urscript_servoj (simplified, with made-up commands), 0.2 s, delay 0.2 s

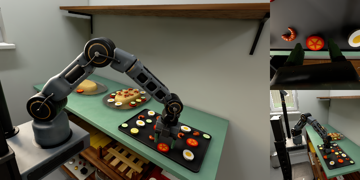R joints 56 37 91 0 52 114, 339 -419 44, 0 1 -100, 17 -99 -1, 63. Torso joints 471. Base. Camera -196 -584 495, 78 51 -38, 57 -82 8
servoj([0.9847, 0.6488, 1.5914, 0.0043, 0.9059, 1.9827])
rq_move(83)
set_torso([0.471])
set_base([0.000, 0.000, 0.0000])

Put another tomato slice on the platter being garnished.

servoj([0.9851, 0.6741, 1.6034, 0.0032, 0.8675, 1.9815])
rq_move(91)
set_base([0.000, 0.000, 0.0001])
